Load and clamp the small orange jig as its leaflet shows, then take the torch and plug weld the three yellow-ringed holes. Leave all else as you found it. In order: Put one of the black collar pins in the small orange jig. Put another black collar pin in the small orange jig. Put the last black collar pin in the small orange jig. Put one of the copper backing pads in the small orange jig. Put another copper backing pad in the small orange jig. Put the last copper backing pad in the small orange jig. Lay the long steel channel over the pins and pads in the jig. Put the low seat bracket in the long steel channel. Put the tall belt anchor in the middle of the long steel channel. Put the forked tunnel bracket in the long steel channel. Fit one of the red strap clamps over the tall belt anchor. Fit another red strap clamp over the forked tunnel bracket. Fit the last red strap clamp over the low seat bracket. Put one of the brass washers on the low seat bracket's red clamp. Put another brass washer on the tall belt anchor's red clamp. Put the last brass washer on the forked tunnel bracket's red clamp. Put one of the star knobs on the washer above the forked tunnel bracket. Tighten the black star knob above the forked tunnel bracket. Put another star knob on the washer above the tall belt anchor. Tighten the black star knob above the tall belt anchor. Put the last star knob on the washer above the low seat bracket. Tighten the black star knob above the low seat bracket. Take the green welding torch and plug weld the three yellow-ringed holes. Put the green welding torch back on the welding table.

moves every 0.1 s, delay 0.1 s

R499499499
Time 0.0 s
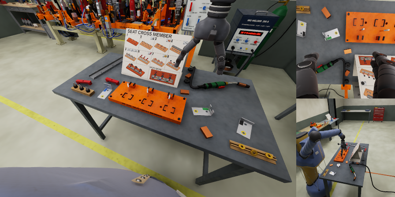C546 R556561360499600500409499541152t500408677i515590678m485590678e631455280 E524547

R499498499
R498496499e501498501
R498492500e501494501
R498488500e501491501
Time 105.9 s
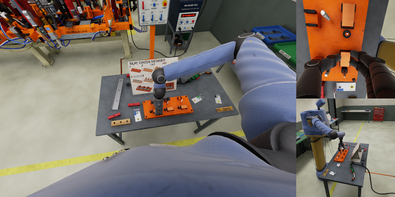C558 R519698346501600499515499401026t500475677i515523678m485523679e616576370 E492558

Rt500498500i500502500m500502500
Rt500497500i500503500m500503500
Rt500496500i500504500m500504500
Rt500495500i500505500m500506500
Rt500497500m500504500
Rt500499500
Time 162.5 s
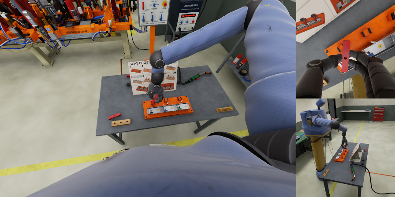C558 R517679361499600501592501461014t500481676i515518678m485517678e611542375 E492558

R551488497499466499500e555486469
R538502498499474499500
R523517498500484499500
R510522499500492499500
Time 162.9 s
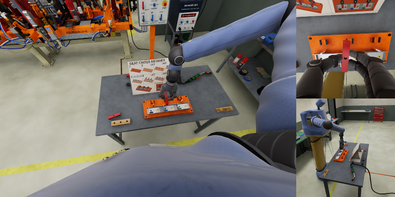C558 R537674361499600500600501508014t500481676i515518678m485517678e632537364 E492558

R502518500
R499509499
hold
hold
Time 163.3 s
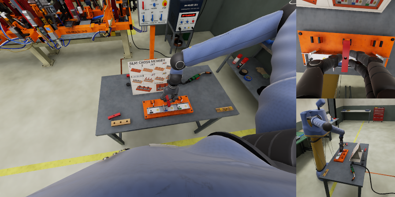C558 R541683360500600500599500515014t500481676i515518678m485517678e633542363 E492558

hold
hold
R499498500
hold
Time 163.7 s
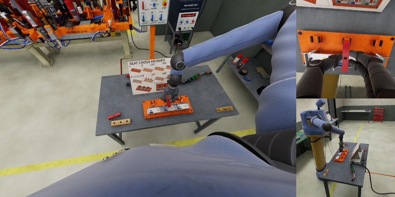C558 R541682360500600500599500515014t500481676i515518678m485517678e633542363 E492558

hold
R500500499500499499500
R500503500499499499500
R499504500499499499500
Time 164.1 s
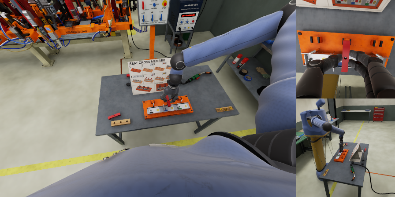C558 R541683360500600500599500515014t500481676i515518678m485517678e633542363 E492558

R499504499
R499503499
R500502499
R500503498
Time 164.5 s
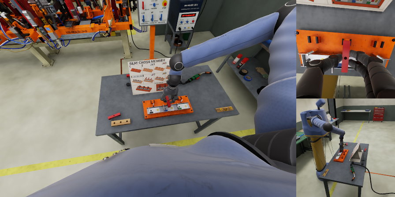C558 R541685361501600499599499516014t500481676i515518678m485517678e632544364 E492558

hold
hold
R500498499
R500495499e501495499
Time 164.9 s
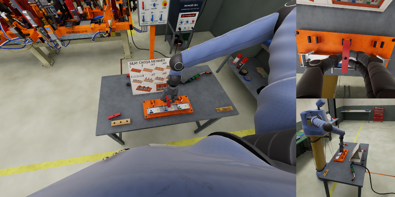C558 R541685361501600499599499516014t500481676i515518678m485517678e632544364 E492558

R499495499e501496499
R498496500
R499499499
R499501500
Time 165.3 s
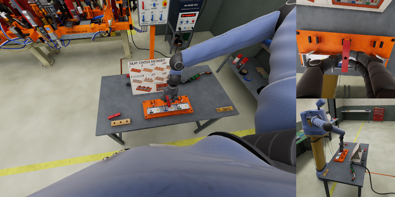C558 R541684361501600499599499516014t500481676i515518678m485517678e632542364 E492558

R499503499
R499503499
hold
hold
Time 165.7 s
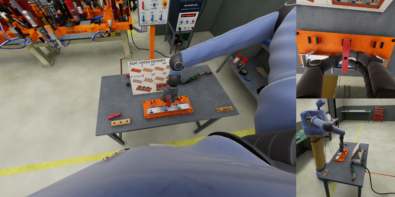C558 R541685361501600499599499516014t500481676i515518678m485517678e632543364 E492558

R499498498
R500495498
R500495497
R499496496
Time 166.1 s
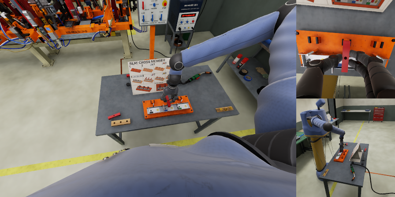C558 R541684361501600499599499516014t500481676i515518678m485517678e632543364 E492558

R499499496
R499502498
R499503499
R499502499
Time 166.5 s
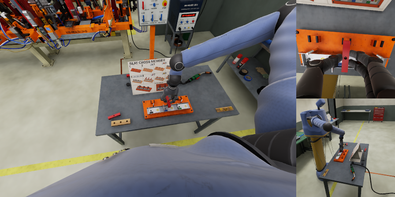C558 R541685360501600499599499516014t500481676i515518678m485517678e632543364 E492558

hold
R499499499
Ri500485494m500485495
hold
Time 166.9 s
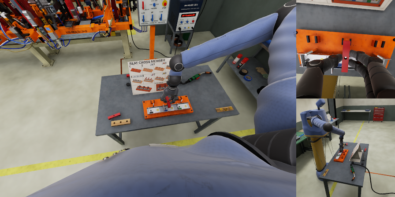C558 R541686360501600499599499516014t500481676i515518678m485517678e632544364 E492558

R499499499
R499503499
R499508499
R499510499
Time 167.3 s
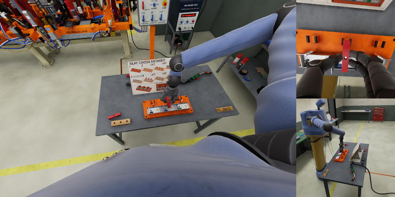C558 R541687360501600499599499516014t500481676i515518678m485518678e632545364 E492558

R499509498e505514497
R499507498e507517495
R499505499
R499503499e505511496
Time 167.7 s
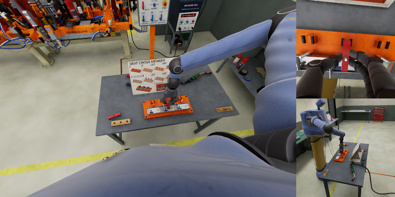C558 R541691360501600499599499516014t500481676i515518678m485518679e632550364 E492558

hold
hold
hold
R499502499t500509496i500492497m500492497
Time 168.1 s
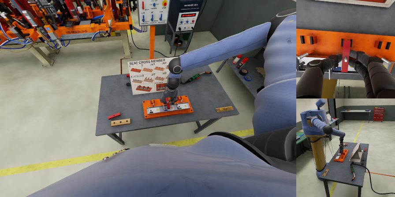C558 R541691360502600499599498516014t500481676i515518678m485517678e633552364 E492558

Rt500500501i500499500m500499500
Rt500499500i500502500m500501500
Rt500498500i500503500m500503501
Rt500497499i500504500m500505501
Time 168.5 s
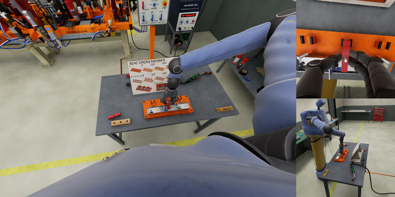C558 R541691360502600499599498516016t500479677i515519678m485517678e633552364 E492558

Rt500495500i500505500m500508501
Rm500509501
Rm500510502
Rt500499500i500501500m500509502
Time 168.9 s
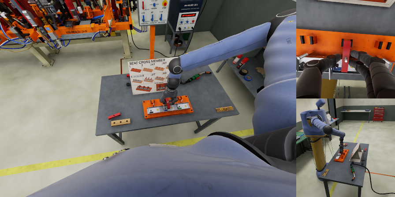C558 R541692360502600499599499516024t500475676i515524678m485520676e633552364 E492558

Rm500509503
Rm500509503
Rm500509503
Rm500510503
R500494499t500496500i500504500m500515503
R500483499m500516503
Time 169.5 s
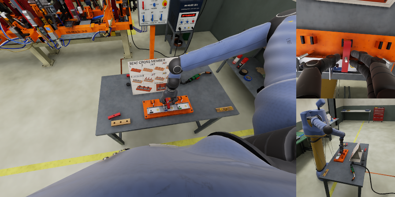C558 R541691360501600499599499516028t500474676i515525678m485524677e633552364 E492558

R497470499500501500500m500508501
R492459499500502500500m500496499
R477462501500505500500m500493499
R458475504500510499500m500493499e464485522
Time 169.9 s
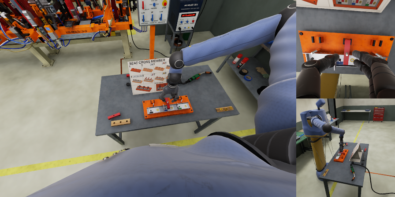C558 R539679360501600500599499514038t500470676i515529678m485534679e634546363 E492558

R443489507500514499500e445493531
R436498509500515499500
R435503508500516500500
R435502507501516501500
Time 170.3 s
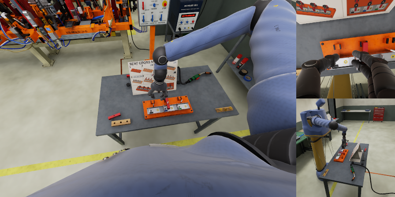C558 R516676364502600499600498494036t500470676i515529678m485529679e613543374 E492558

R435502506501516501500e441510519
R436502507501516500500e440510517
R434503508501516500500e440510514
R434503508501516501500e442511510
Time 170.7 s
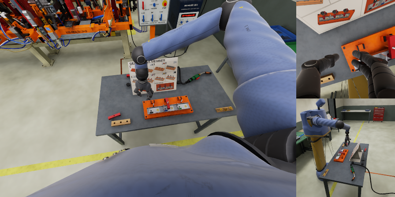C558 R489677367502600499595498470036t500470676i515529678m485529678e587547382 E492558

R435504507501516501500
R435502508501516501500
R438503514501517500500
R441503522501518500500
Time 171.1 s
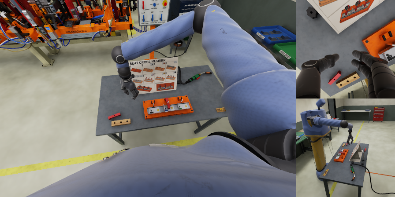C558 R462679371501600499586499449036t500470676i515529678m485529678e562551386 E492558

R449503535501519501500
R460503547501519501500e469507497
R472504556501518501500e474500497
R480503561502517501500e474491497
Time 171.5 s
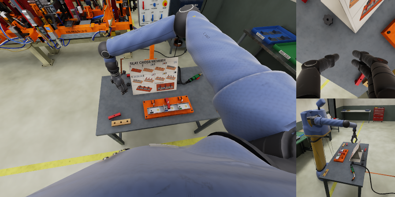C558 R443681387501600498569498427036t500470676i515529678m485529678e544556385 E492558

R485503563502516501500e475496497
R486502564502516501500e473502496
R487502564502516501500e470509495
R488501565502516500500e465513491
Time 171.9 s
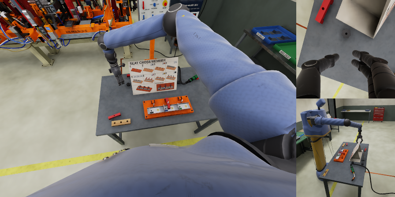C558 R436683414500600498549498413036t500470676i515529678m485529678e532554383 E492558

R498503563502518500500
R511504560502520500500
R530504552502520501500
R548503537502518501500
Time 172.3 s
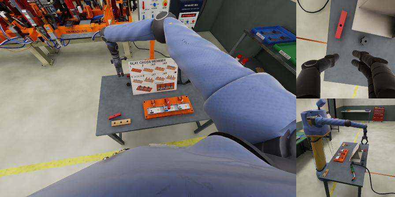C558 R437684439500600498524498403036t500470676i515529678m485529678e520560379 E492558

R556507525502516500500
R547512516501512500500
R529517509501507500500
R513517504501503500500
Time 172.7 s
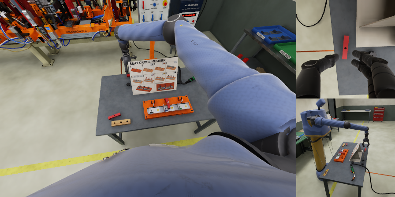C558 R456689449500600499504499400036t500470676i515529678m485529678e532563382 E492558

R502513499
R499505498
hold
hold
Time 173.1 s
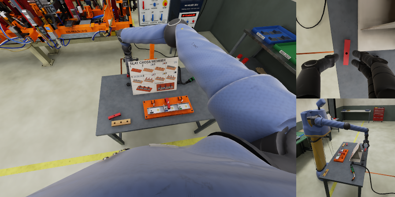C558 R458694450500600500502500400036t500470676i515529678m485529678e534567382 E492558

hold
hold
hold
R499506497500501499500
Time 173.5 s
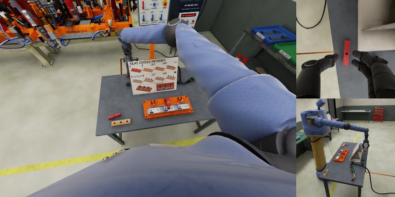C558 R458693450500600500502500400036t500470676i515529678m485529678e534567382 E492558

R500514496
R500518496
R500517498
R499514498
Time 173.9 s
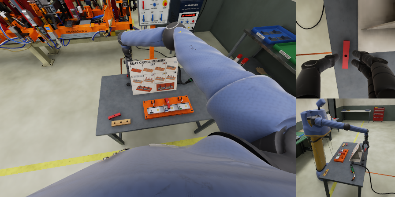C558 R458699449500600500501500400036t500470676i515529678m485529678e533570381 E492558

R499510498
R500504499
hold
hold
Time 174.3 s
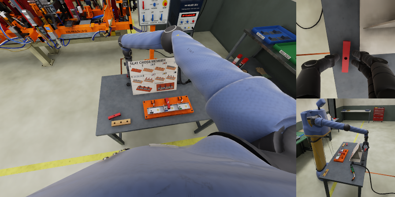C558 R458703449500600500501500400036t500470676i515529678m485529678e531573380 E492558

R500499498
hold
hold
hold
R500499498
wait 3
Rt500504501i500494500m500494500
Rt500504501
Rt500505500m500494500
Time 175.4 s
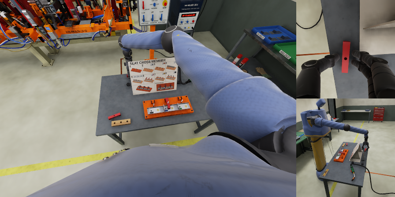C558 R458704449500600500501500400035t500470677i515528678m485528678e531573381 E492558

Rt500506500i500494500m500494500
Rt500506500i500494500m500494500
Rt500506500i500494500m500494500
Rt500506500i500494500m500494500
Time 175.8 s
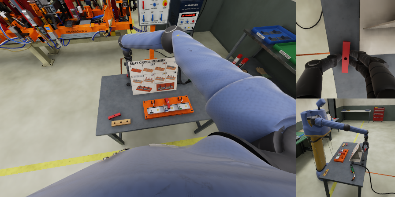C558 R458704449500600500501500400020t500477677i515520678m485520679e531573381 E492558

Rt500502499i500498499m500498499
Rt500509496i500493497m500493497
Rt500516493i500488495m500488495
Rt500520491i500484494m500484494
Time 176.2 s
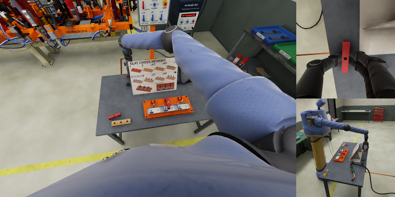C558 R458704449500600500501500400015t500480677i515518678m485518678e531573381 E492558

Ri500485494
Rt500519492i500484494m500484494
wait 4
R499497499
hold
hold
R500498498
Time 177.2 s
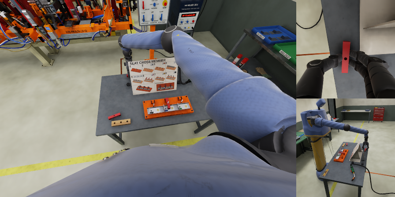C558 R458704449500600500501500400014t500481676i515518678m485518678e531573380 E492558

hold
R500495498
R499485498
R497474498
